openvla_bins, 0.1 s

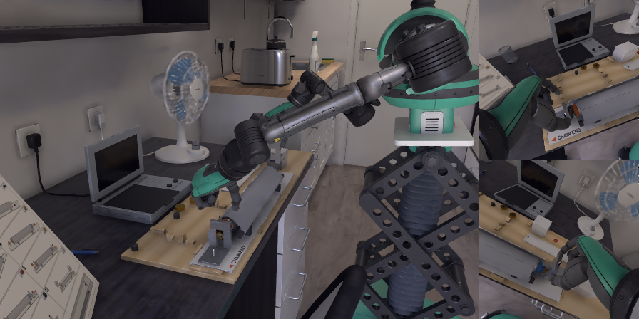R 106 -52 1283, -7 99 11, -95 -10 31, 27, tips 15 18 124, 15 75 125, 6 45 62, -10 43 56, -22 42 51. L -45 96 884, 14 74 66, 95 9 -30, 38, tips 15 -10 125, 15 -83 125, 7 -43 74, -10 -40 66, -21 -39 60. Base. Camera 511, 0 -94 -33

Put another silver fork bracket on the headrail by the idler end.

128 133 129 130 127 127 32 128 128 128 128 128 128 128 128 128 128 128 128 128 128 128 128 128 128 128 128 128 102 128 128 128 128 128 128 128 128 128 128 128 128 128 128 128 128 128 128
